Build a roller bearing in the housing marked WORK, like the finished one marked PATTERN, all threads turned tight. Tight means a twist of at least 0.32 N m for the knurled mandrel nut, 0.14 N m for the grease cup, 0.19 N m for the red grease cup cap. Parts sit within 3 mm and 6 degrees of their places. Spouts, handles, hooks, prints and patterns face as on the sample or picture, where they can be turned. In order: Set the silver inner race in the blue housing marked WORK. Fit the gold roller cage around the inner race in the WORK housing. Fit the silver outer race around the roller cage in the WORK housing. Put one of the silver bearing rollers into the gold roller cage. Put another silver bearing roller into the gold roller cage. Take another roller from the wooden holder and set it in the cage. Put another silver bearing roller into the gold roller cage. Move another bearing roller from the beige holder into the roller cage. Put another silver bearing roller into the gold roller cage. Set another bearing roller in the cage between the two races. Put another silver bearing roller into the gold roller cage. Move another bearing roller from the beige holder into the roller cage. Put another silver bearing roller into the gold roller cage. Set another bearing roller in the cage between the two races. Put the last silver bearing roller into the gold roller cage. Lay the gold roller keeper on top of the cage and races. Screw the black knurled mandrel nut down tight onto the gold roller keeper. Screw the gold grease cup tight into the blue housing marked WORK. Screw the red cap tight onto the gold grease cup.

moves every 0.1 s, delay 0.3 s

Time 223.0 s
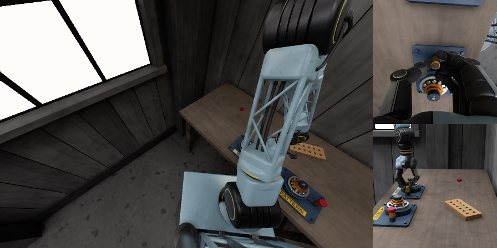C554 R627692329500600499418500443018t500480676i530511675m500522678r470510675e562526334

R499500499500501501500
hold
Rt500511496i500499500m500486495
Rt500505499m500494498
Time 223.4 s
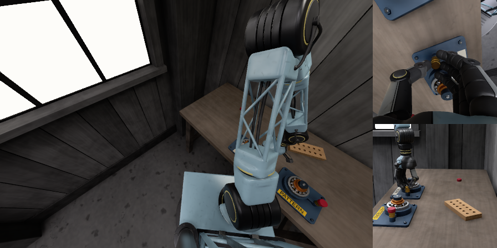C554 R627691329500600500404500472018t500480676i530511675m500522678r470510675e557530339

Rt500499500i500501500m500500501
Rm500501500r500501500
Ri500502500
R499501500t500500499i500502500m500501499r500502500
Rt500499499i500503500m500502499r500503500
Rt500496499i500505500m500505500r500505500
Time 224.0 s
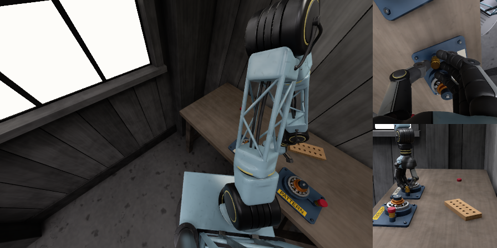C554 R627691329500600500404500472021t500478676i530511675m500523679r470510675e557530339

Rm500503500
Rt500496500
Rt500498500i500504501m500499500r500505501
R500500500500492500500t500499501i500505502m500498501r500506502
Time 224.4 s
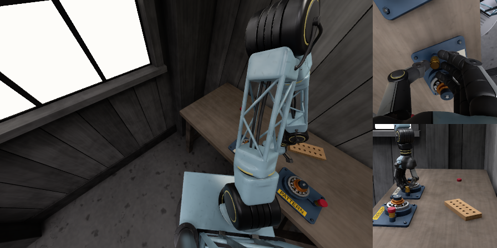C554 R626691329500600499404499472026t500476675i530515675m500526678r470514675e557530339

R500500500500481500500i500506502m500498500r500507502
R500500500500468500500m500499500r500505502
R500500500500458500500i500503501
R499499500500453500500r500502501
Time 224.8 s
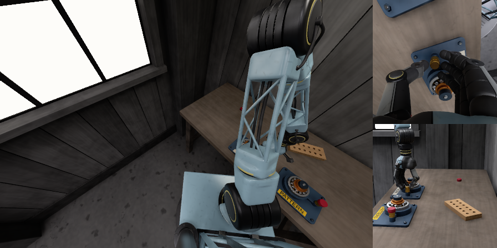C554 R626692329500600499407499464029t500473676i530520677m500525678r470520676e558529339

R499499500500451500500
R499500500500450500500
R500500500500449500500i500501500
R500500500500449500500
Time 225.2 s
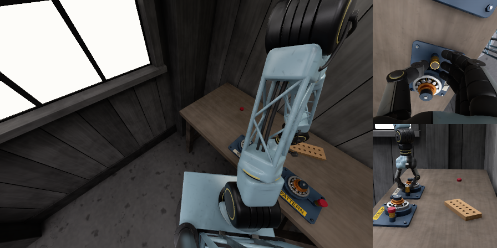C554 R626692329500600499446499416028t500473676i530523678m500524678r470524678e564524332

R500499500500449500500
R499499500500448500500
R499500500500448500500
R500500499500447500500
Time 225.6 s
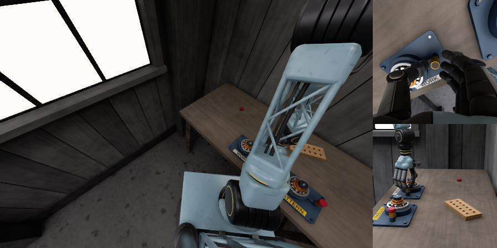C554 R626692329500600499520499402028t500473676i530524678m500524678r470524678e572520323

R500500499500446500500
R500500499500445500500
R500500500500444501500
R500500500500443501500
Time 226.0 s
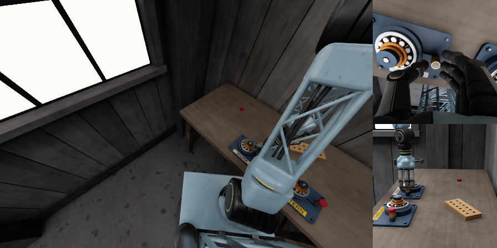C554 R626692329500600499584499446028t500473676i530524678m500524678r470524678e579517316

R500499500500443500500
R500499499500444500500
R500500499500444500500
R501500500500442501500
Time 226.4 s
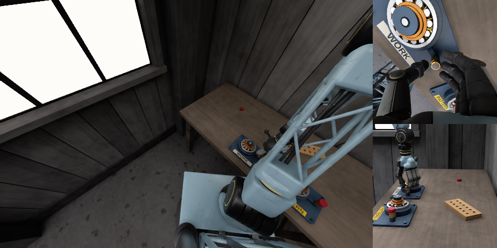C554 R625692329500600499596500527028t500473676i530524678m500525678r470524678e586515309

R501500500500441501500
R501500500500441500500
R500500500500441500500
R500500500500442500500
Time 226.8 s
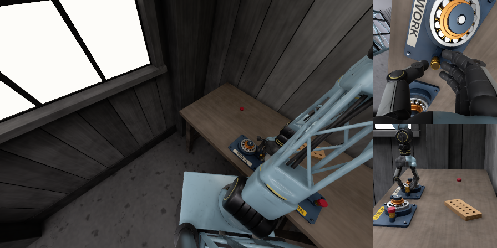C554 R626692329500600499541501591028t500473676i530524678m500525678r470524678e592515302

R501500499500443500500
R500500500500444500500
R500500500500444500500
R500500500500444500500
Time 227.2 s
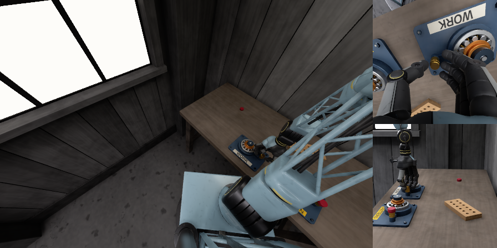C554 R626692329500600499456501590028t500473676i530524678m500525678r470524678e598515296

R500500500500444500500
R500500501500444500500
R500500501500445500500
R500500500500446500500
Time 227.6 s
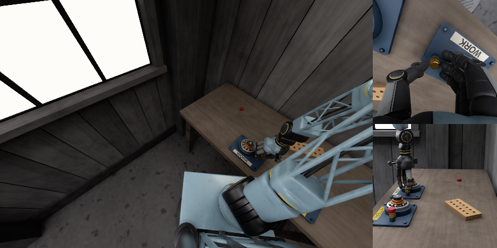C554 R626692329500600500403500526028t500473676i530524678m500525678r470524678e604515290

R500500500500447500500
R500500500500453500500t500504500i500497500m500497500r500496500
R500500500500463500500t500505500i500496500m500495500r500495500
R499500500500477500500t500505500i500496500r500495500
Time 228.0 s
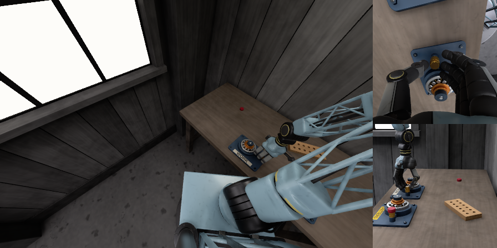C554 R626692329500600500411500455028t500473676i530524678m500525678r470524678e611517283

R499500500500491500500t500505500i500496500m500495500r500495500
R500500500500504500500t500501500i500501500m500499500r500499500
R500500500500517500500t500511496i500496499m500495498r500495498
R500500500500531500500t500521491i500491497m500489496r500491496
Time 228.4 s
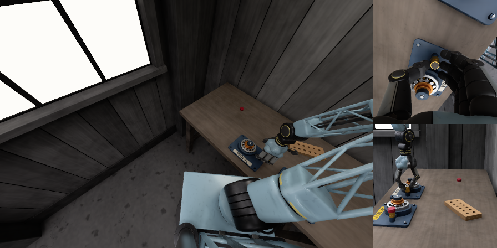C554 R626692329500600500449500414021t500477676i530521678m500521678r470519678e616519278

R500500500500544500500t500526487i500488495m500486494r500488495
R499500499500552500500t500523489i500491497m500486495r500492497
R498500498500554500500t500521491m500484495r500495499
R497499498500555500500t500519492r500499500
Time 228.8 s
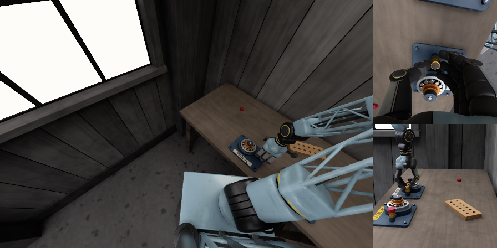C554 R626692329500600500424500435018t500480675i530515676m500521678r470512676e614518280

R497499498500557500500t500518492i500500501m500485495
R497500499500557500500t500516493i500502501m500486496r500502501
R497500499500557500500t500515494i500503501m500487496r500503501
R497500500500558500500t500513495m500488497
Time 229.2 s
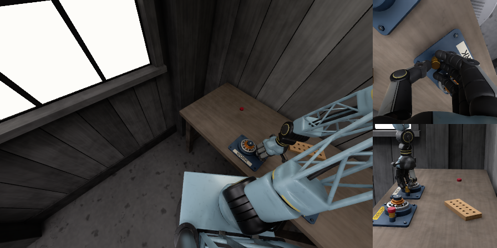C554 R626692329500600499400500509017t500481675i530508674m500521678r470506674e607516287

R497500500500558500500i500502501r500503501
R497500500500557500500t500512495i500502501m500489497
R498500501500558500500
R498500501500560500500
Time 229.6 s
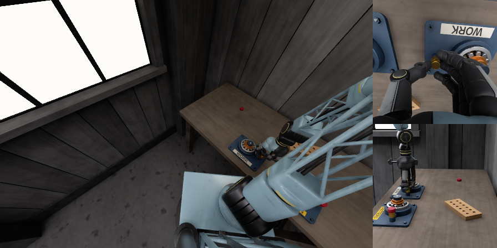C554 R626692329499600500442500581018t500480675i530511675m500521678r470509675e601515293

R498500501500560500500
R498500501499560500500t500512496
R499500501499559500500
R499500502500558500500
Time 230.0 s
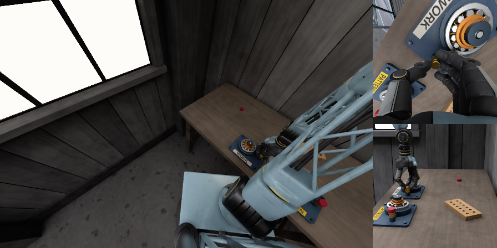C554 R626692329500600500525500597018t500480675i530512676m500522678r470510675e595515299

R499500501500558500500
R500500501500558500500t500510496r500501501
R500500501500557500500t500509497i500501500m500489497
R500500501500557500500t500508497r500501501
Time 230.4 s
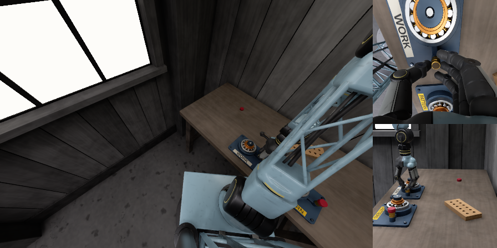C554 R626692329500600499590501543018t500481676i530512676m500522679r470510675e589515305

R501500501500556500500t500507497m500490497
R500500500500555500500i500501501
R500500500500554500500t500507498r500501501
R500501500500554500500
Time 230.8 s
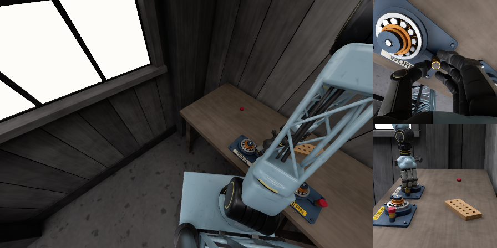C554 R625692329500600499591500459018t500481676i530513676m500522679r470511676e583516312

R500501499500553500500m500490497r500501500e480508522
R500500499500552500500t500507498i500501500m500492498
R500501499500552500500t500506498r500501500
R500501499500551500500i500502500m500493498
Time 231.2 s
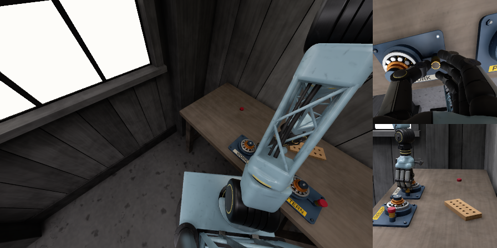C554 R626692329500600500533500406018t500480676i530514677m500522678r470513677e576518319

R499501499500550500500t500505498m500492497
R499501499500549500500t500506498
R499501498499549500500
R499501499499544501500t500504499m500496499
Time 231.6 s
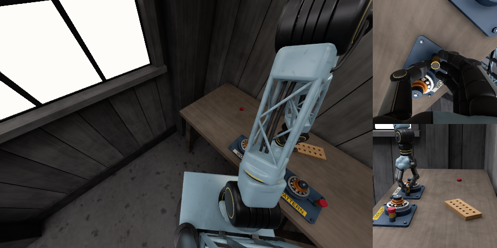C554 R626692329500600500466500406018t500479676i530515677m500521679r470513677e567522328

R499501499500536501500t500501500m500500501
R499500499500524500500t500499500m500501500
R498501499500511500500i500501500m500501500r500501500
Rt500499500i500502500m500501500r500502500
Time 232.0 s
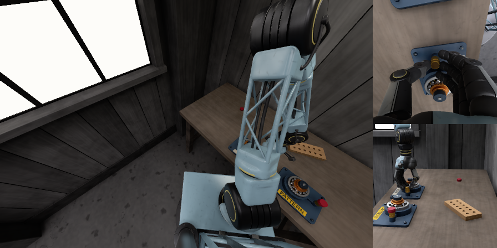C554 R626692329500600499410500457019t500479676i530516677m500521678r470513677e559528337

Rm500502500r500503500
Rt500496499i500505500m500505500r500505500
Rt500495499i500505501m500504500r500508501
Ri500505501m500502500r500508501
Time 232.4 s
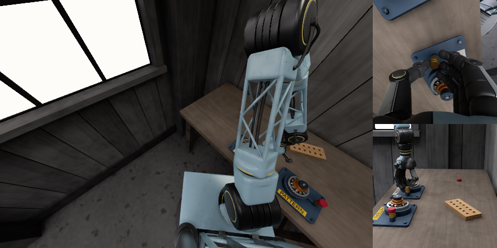C554 R626692329500600500404500472022t500476677i530517677m500522679r470514677e557530340

Rt500498500m500499500
R500499500500494500500t500501500i500502501
R501499500500484500500i500502500
R501500500500471500500
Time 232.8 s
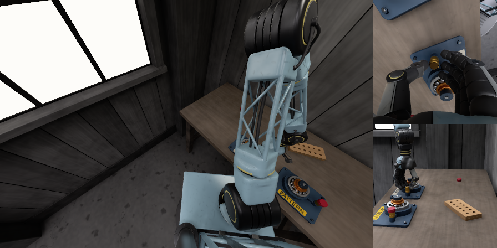C554 R626692329500600499404500472030t500473676i530522678m500526679r470521678e557530340

R500500500500460500500i500501500
R500500500500453500500
R500499500500451500500
R500499500500450500500
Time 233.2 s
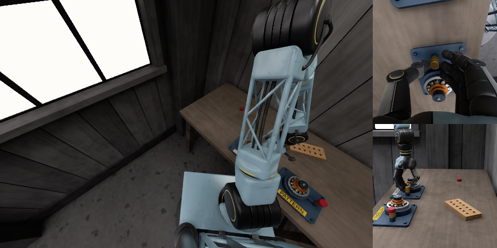C554 R626692329500600499418500443028t500473676i530524678m500525679r470524678e560528337

R499500500500449500500
R499500500500449500500
R500500500500448500500
R500500500500448500500
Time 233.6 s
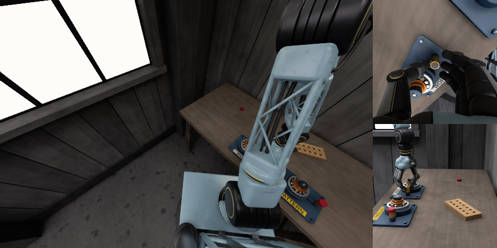C554 R626692329500600499478499403028t500473676i530525678m500525679r470524678e567522328

R500499500500448500500
R500499500500447500500
R499500499500446500500
R500500499500446500500
